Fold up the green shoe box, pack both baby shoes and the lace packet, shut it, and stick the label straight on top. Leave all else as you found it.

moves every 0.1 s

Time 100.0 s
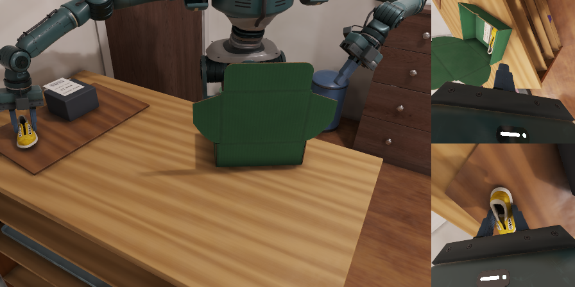C537 R363655473489599488585515550037e413581538 L588621482445577467578561511000e662583562

R501451500
R503451500
R513458499500501499500
R526467499500502499500
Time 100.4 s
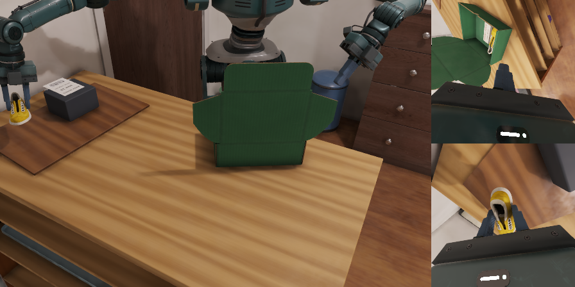C537 R363637473489599488585516549036e409575544 L588621482445576467578561510000e662583561

R541482499501504499500
R550495500501505499500
R555502499501505498497
R555503499500505498500
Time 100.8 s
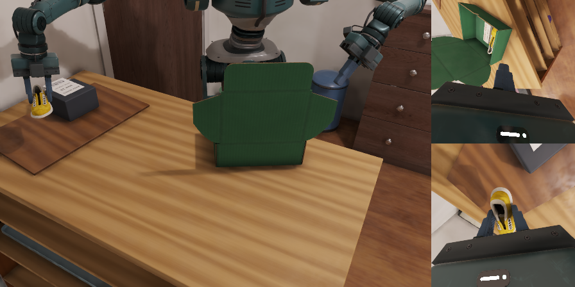C537 R381631473490599489588514545036e406575552 L588621482445576467578561510000e662583561

R555503498500505498500
R555503499501505498500
R555503499501504498500
R556502499501504498500
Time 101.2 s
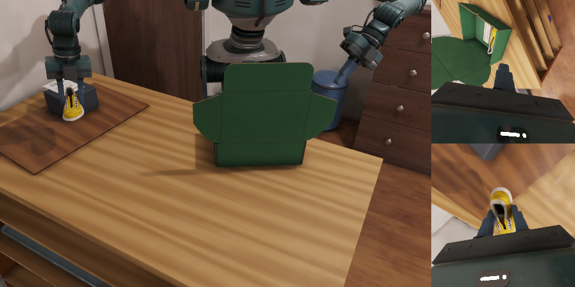C537 R406632472491599490592512538036e406575552 L588621482445577467578561510000e662583561

R555502499501505497500e504495489
R555502499501505497500e506493486 Le501497500
R555503499501505498500
R554502498500505499500
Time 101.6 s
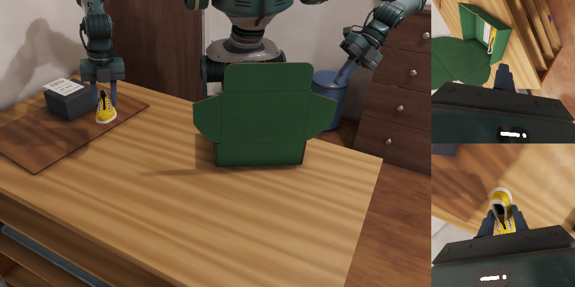C537 R429632471493599491594509531036e408573546 L588621482445577467578561510000e662582561

R554501499500505498500
R554501499500505498500
R555502499501505498500e516492473
R554502498501505498500
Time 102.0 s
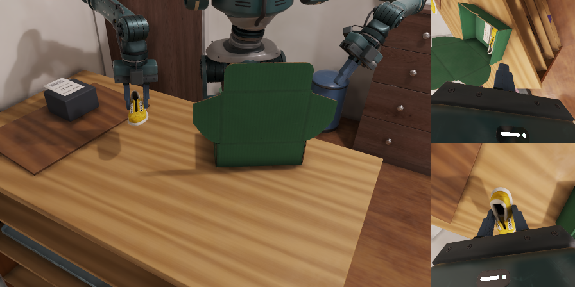C537 R449633470494600492596507525036e413571537 L588621482445577467578561510000e662582562

R554501498500505498500
R554501499500504498500
R553502499500504499500
R554502498500505499500e530494469
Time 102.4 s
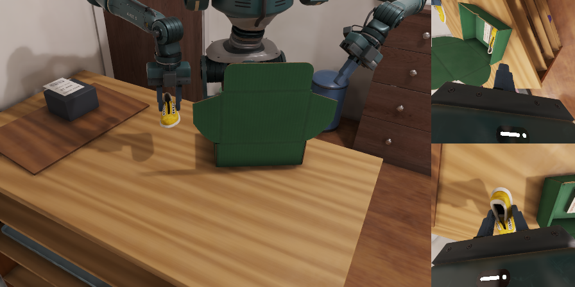C537 R474634469496600493598505518036e422569524 L588621482445577467578561510000e662582561

R554502498501505498500e531494471
R554501499501505498500e534495472
R554501499500505498500
R554502499500505498500
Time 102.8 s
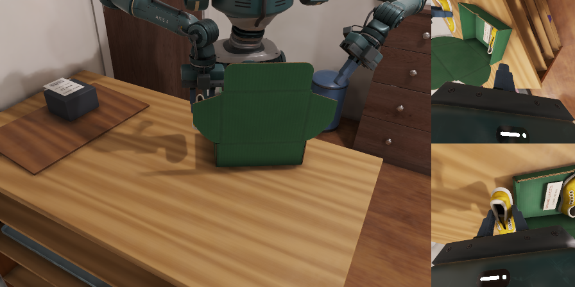C537 R497635468498600494599502511036e436567512 L588621482445577467578561510000e662582561

R554502498500505498500
R551501498500504499500
R533501499500502499500
Re508497497
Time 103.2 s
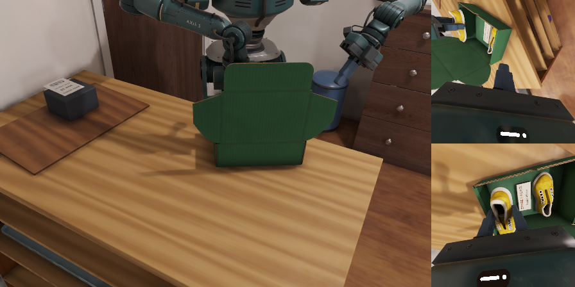C537 R517635467500600495600501505036e451568504 L588621482445576467578561511000e662582561

hold
hold
R500514499
R501529498
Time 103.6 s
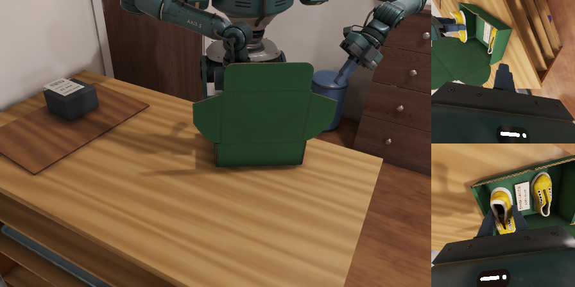C537 R517637467500600495600500505036e451568504 L588621482445576467578561510000e662582561

R500536498
R500533498
R500530498
R500528498
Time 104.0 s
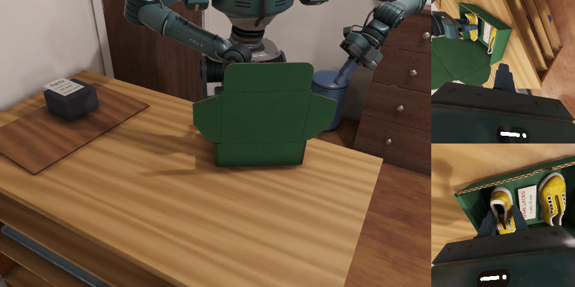C537 R517651466500600495600500505036e453575503 L588621482445576467578561510000e662582562

R499522498e505507498
R500515499499500500512e504504499 Le500502500
R500506499
R500502500
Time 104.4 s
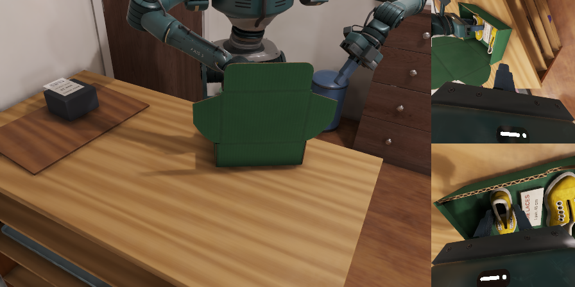C537 R517658466500600494600500505048e454578502 L588620482445576467578561510000e662582562

hold
hold
hold
R500485501
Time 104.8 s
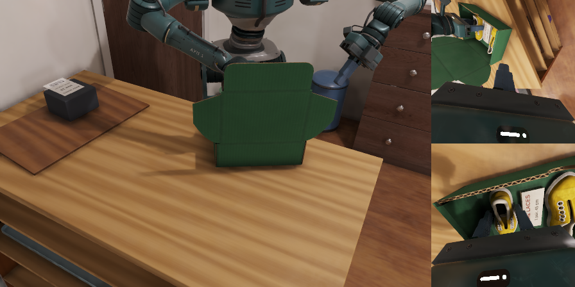C537 R517658466500600494600500505048e454578502 L588621482445576467578561510000e662583561

R500471501
R500464501
R500464503
R499460506e495479503
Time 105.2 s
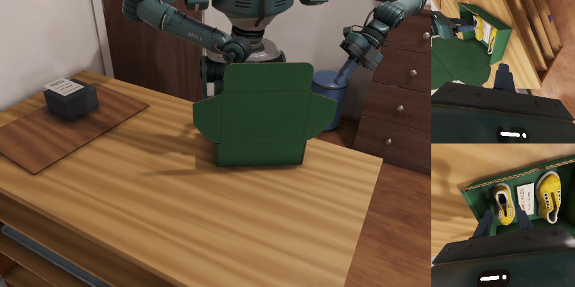C537 R517643467500600494600500505048e451572503 L588621482445576467578561510000e662583561

R499457511500500500514e492477505
R497464520499500500500e486480508
R495476528498500500527
R494487531497500500500
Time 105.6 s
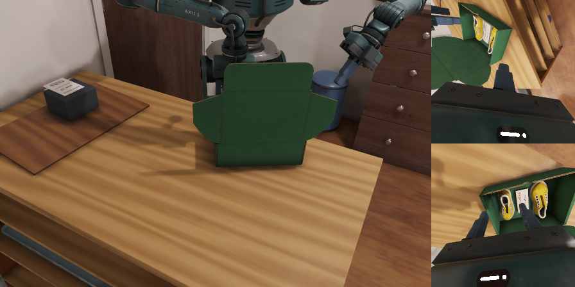C537 R515630476500600492600500505071e446564506 L588621482445576467578561510000e662582561

R495493531496500500523
R495495530496501500500
R495495529497500500500
R497497519
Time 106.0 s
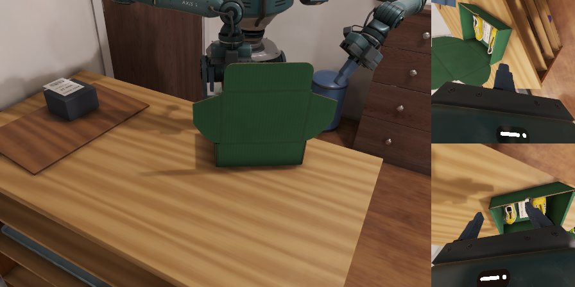C537 R513628487500599486600500505090e440562510 L588621482445576467578561510000e662582561

hold
R500500500500500500500
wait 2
B500501499
B503505491
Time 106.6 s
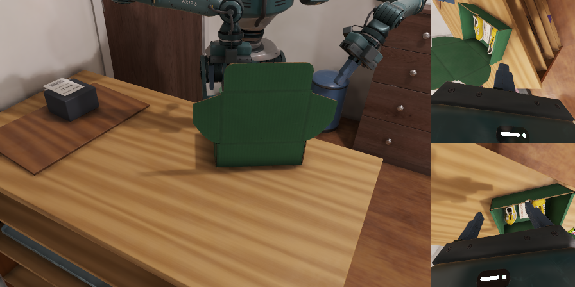C537 R513627489501599486600500505090e440562510 L588621482445576467578561510000e662582561

B508511476
B514519458
B519526444
B522530436
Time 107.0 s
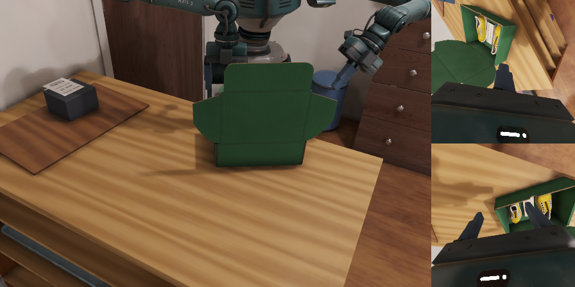C537 R509627488499599486600500495090e439562517 L583621473442577473579561502000e665582545

B523531432
B522530434
B520527441
B515521453
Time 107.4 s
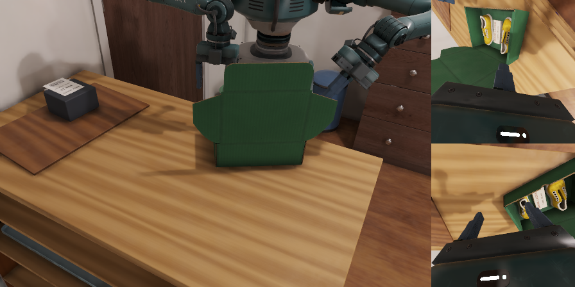C537 R504628487497599486598500478090e439562529 L574621460438577483578561489000e666582514

B510514470
B504506487
hold
hold
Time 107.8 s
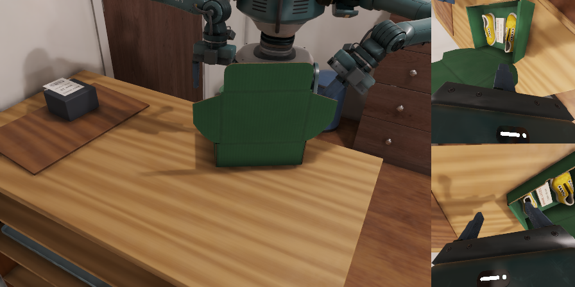C537 R501628487496599487596500471090e439562533 L569621455437577488577561483000e666582505

hold
hold
hold
R519505496500493500500 L494499499497495499500
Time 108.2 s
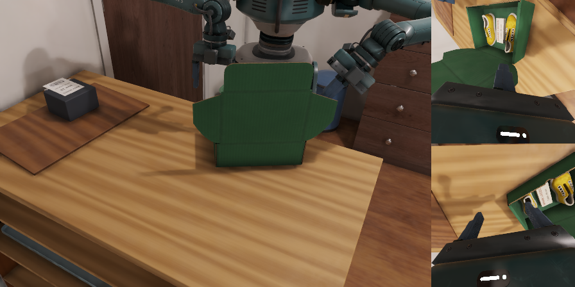C537 R501628487496599487596500471090e439562533 L569621455437577487577561483000e666582505

R538511492500487500500 L488497497494491499500
R547514490500484500500 L486496496492489499500
R546514491500484500500e533505470 L487497497492488499500
R544515491500484499500e534505473 L486496498492488499500
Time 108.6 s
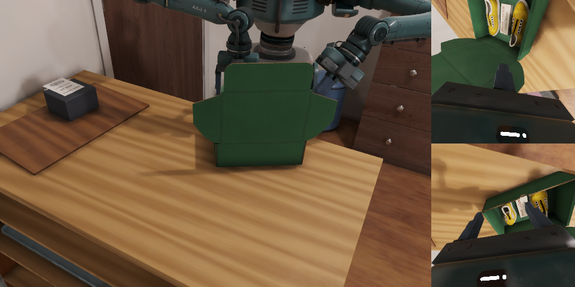C537 R520633483499599486600500494090e451564520 L563619454442575469581558489000e664581503

R540517492500486499500 L486496497492488499500
R525520495500491500500 L486496496492488499500
R510522499 L486496497492488499500
R501522500 L486495498492488499500
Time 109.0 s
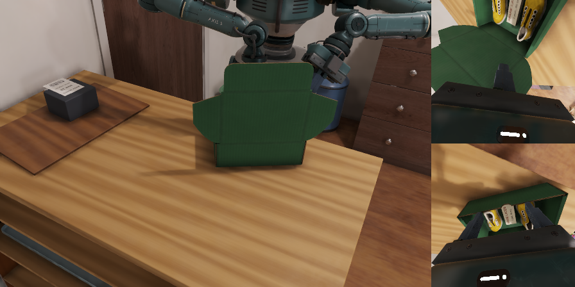C537 R529642481500599487600500505090e460568513 L557617453449571451582556496000e659581499

R499519500 L488496497493489499500
R499514501500500500500 L493498497495493500500
R498514501
hold
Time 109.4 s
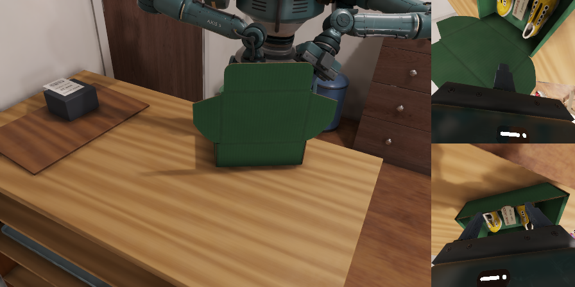C537 R529642481502599485600499505089e460570513 L555616453454568443583556500000e654582496

hold
L499500499
hold
L499501490
L500502475
L499504464
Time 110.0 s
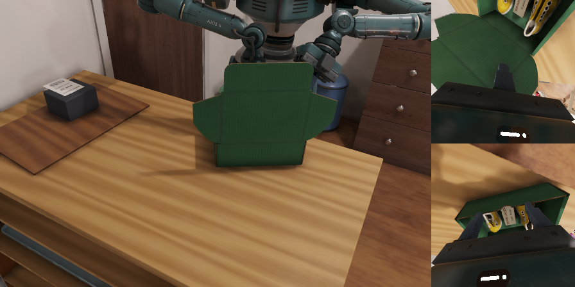C537 R529642481502599485600499505089e460570513 L554617449454568443583556500000e653582495

L499505461
L500507464
L501508467
L502510470
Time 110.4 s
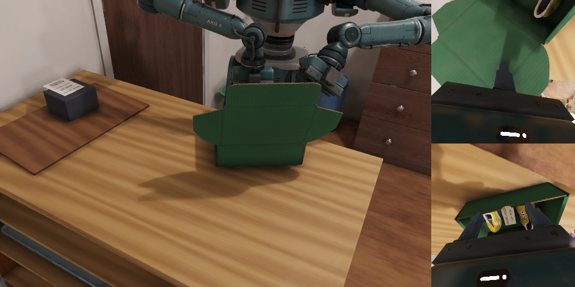C537 R529642481502599485600499505089e460570513 L554619435454568444583556500000e650583493

L502511471
L508508487
L518504515
L529502536
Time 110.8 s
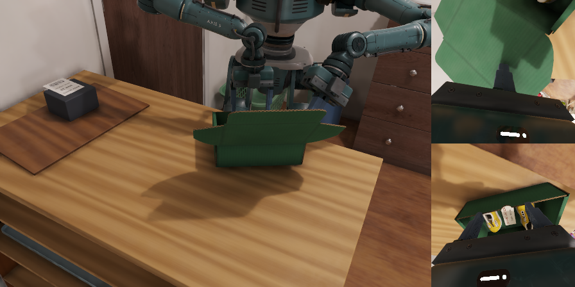C537 R529642481502599485600499505089e460570513 L557621431453568443583556499000e651584494

L535503542e540496528
L539506535
L545511523
L546516505
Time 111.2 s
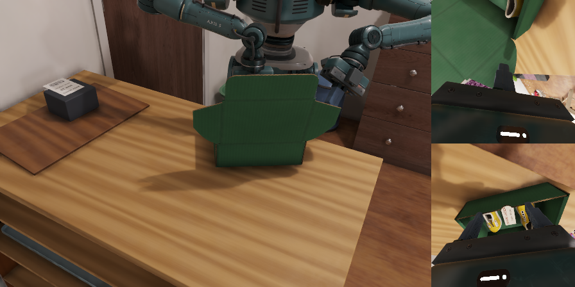C537 R529642481502599485600499505089e460570513 L574623445454568443583556500000e668583507

L539519485
L521518471
L499515465
L481511477
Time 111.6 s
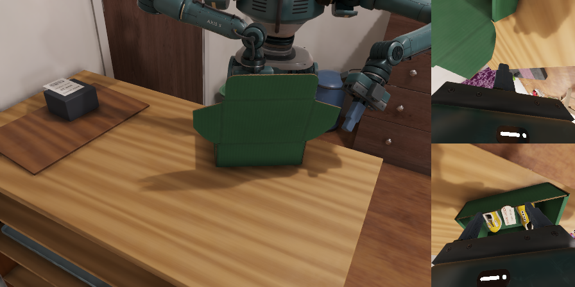C537 R529642481502599485600499505089e460570513 L583630435454568443583556500000e670584509

L474506499
L474501518
L477497526e496500496
L474496529
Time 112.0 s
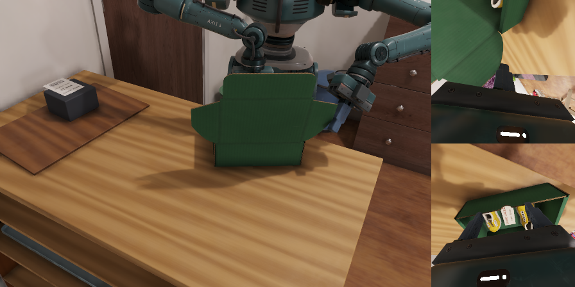C537 R529642481501599485600499504089e460570513 L575631438454568443583556500000e666586506

L471496529
L469496524
R499514502 L468495517
L466494507
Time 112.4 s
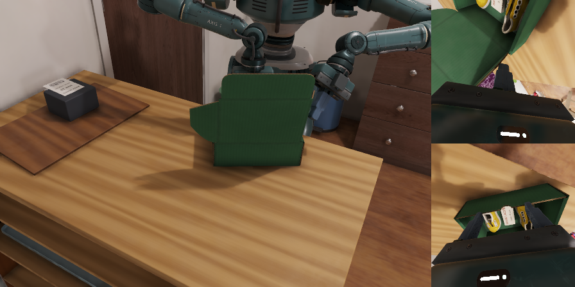C537 R529642481501599485600499503090e460570513 L563629450454568443583556500000e661587502

L467494495
L471495483
L477497475
L483498471
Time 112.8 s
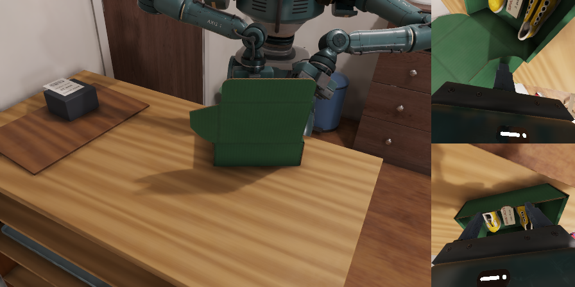C537 R529642481501599485600499503090e460570513 L552627445454568443583556500000e650588494

L489500470
L494501475
hold
hold
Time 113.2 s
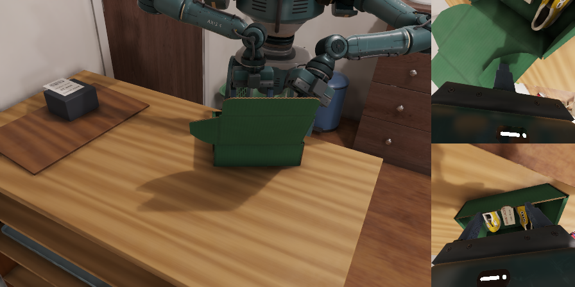C537 R529642481501599485600499503090e460570513 L548626437454568443583556500000e645588492

L500501498
hold
hold
R499498502502500501500 L506501514500501500500
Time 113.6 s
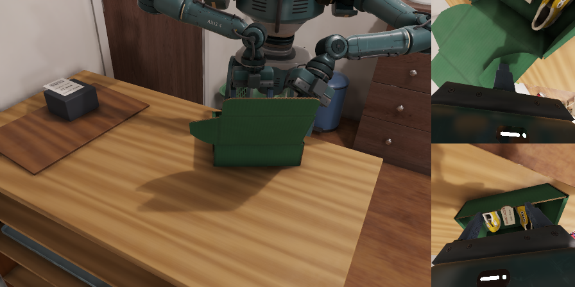C537 R529642481501599485600499503090e460570513 L548626437454568443583556500000e645588492

R496483501502502500489 L511501531501503500510
R484473497500503495500e478487515 L511502540504503498509e520496510
R470474495498504490475e461491528 L506502540507503497519e510492505
R457482493498505486500e450501540 L500504536510503495500
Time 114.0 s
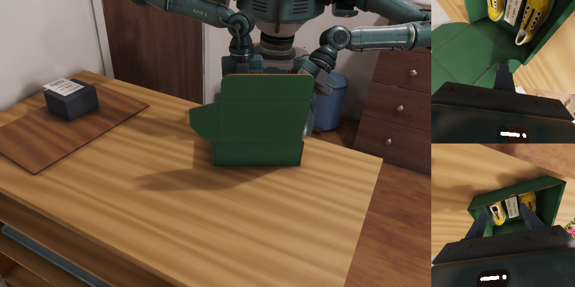C537 R521633480509598484600490498066e452567519 L552626452453572450584554499002e652586495

R453489493499505484479e449509547 L497504530513503495531
R452491492499505483500e454512550 L495504528514503495500
R453491491498504483480e463510549 L495503528513502494527
R453492489497504484500 L495504528513502494500
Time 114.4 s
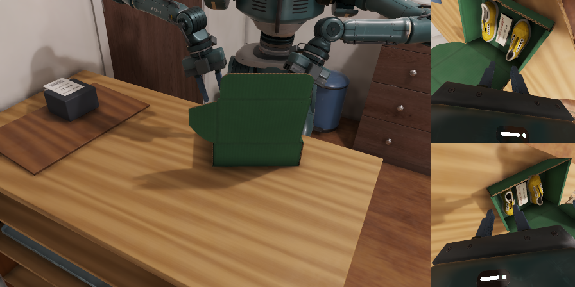C537 R501629477532593480594466493036e433571539 L551628464458584466588546506038e649583493

R454492485496505484480 L494503526513502494521
R461493474492504486500 L492503523511502493500
R468496461487503489484 L489506521509503490515
R478499451484502493500 L484509517507504487500
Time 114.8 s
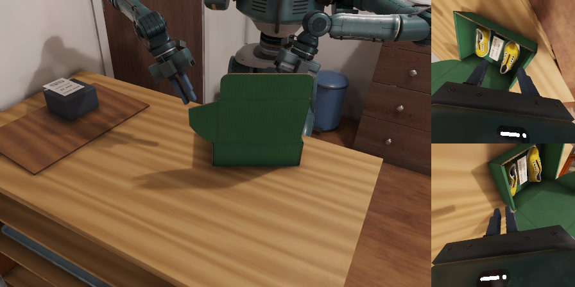C537 R485626465546582466586449494009e428575551 L547629473468593480594534509066e642582489

R484501446482503495488 L479511513505504485515
R488502443483502496500e510510480 L476512512503504484500
R490504444485502497500e513510476 L476511512502504484515
R494507446490501498500e519513469 L477511511502505484500
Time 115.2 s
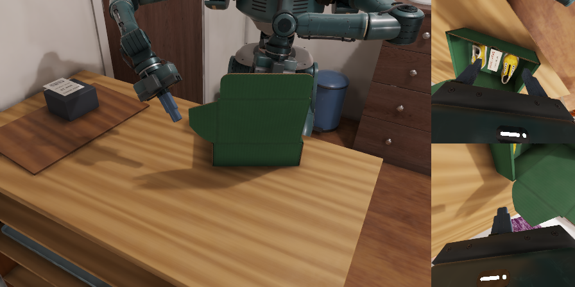C537 R479627442549570448583444504000e431580544 L537634479489598485599511504090e621579484

R497511450e524513466 L478511511502505485500
R499508468498500500500 L486506506501503491500
L495503503
hold
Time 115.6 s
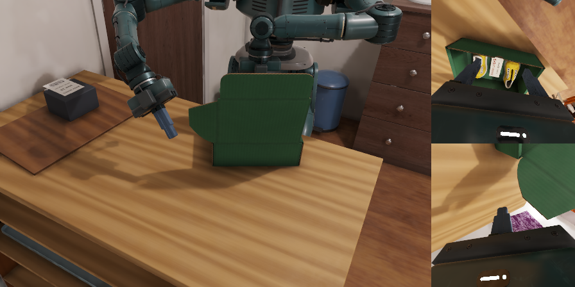C537 R478629431550568446583444505000e437584534 L532636481500599486600500501090e608578484

hold
L500500499500500500500
hold
R502500500 L499506500
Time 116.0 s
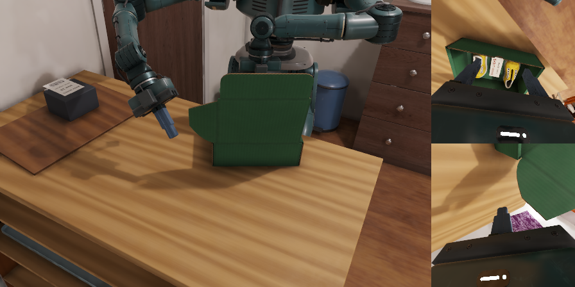C537 R479629431550568446583444505000e437584534 L532636481500599486600500501090e608578484

R504501500 L498518500
R508502499 L498526500
R510503496 L499525500
R510502495 L500518500
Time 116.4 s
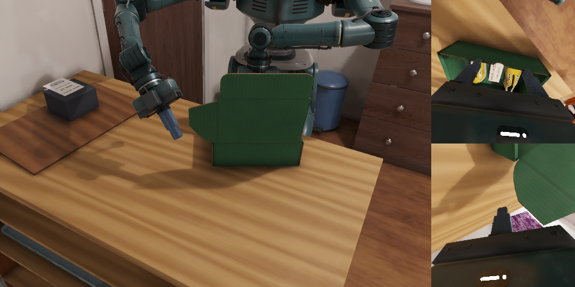C537 R481630430550568446583444505000e438584533 L532643481500599486600500501090e607582484

R505502496
hold
hold
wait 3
R498502498
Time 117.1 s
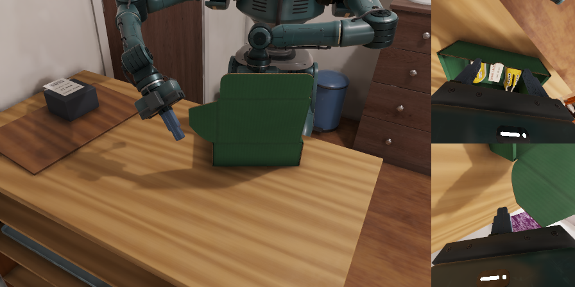C537 R483630430550568446583444505000e439584532 L532643481501599485600500501090e606582484

hold
hold
hold
R511502509
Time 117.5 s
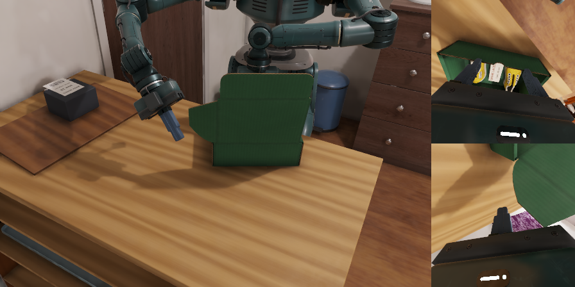C537 R482630430550568446583444505000e439584532 L532643481501599485600500501090e606582484

R521502520501501500500
R523500528
R519497530
R521496531e488490517
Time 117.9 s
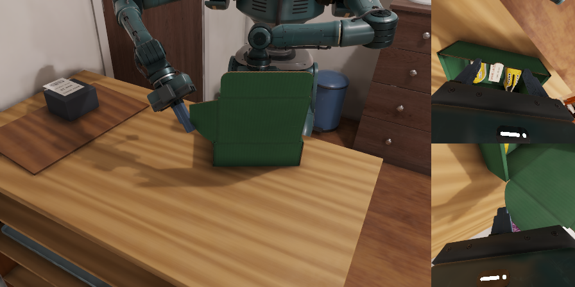C537 R489629440548568445583445504000e434581538 L532643481501599485600500501090e607582484

R527496530e491489513
R530495524e497490504
R531495515 L500514501
R533493501
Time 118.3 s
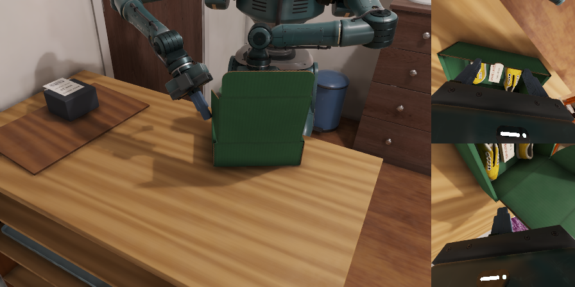C537 R501627450549568446583444504000e432577541 L532643481501599485600499502090e606582484

R533494489
R528497478
R522499472
R517500469
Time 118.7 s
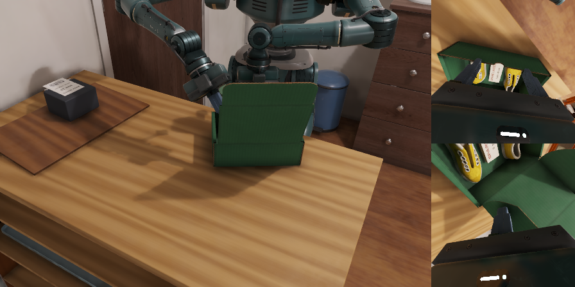C537 R511626444549569446583444504000e439577531 L532643481501599485600499502090e606582484

R511500471e520501478
R505501481
hold
hold
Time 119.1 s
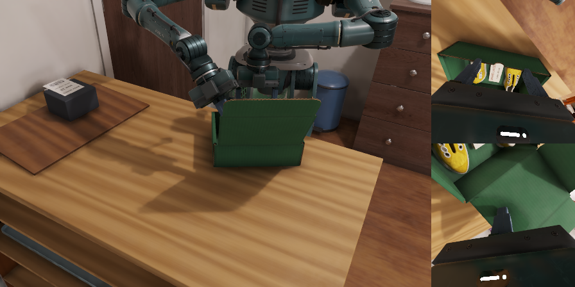C537 R515625436549569446583444504000e445577525 L532643481501599485600499502090e606582484

hold
hold
R490501516500499500500 L501498500
R482500534501500499510 L504483499501500501497
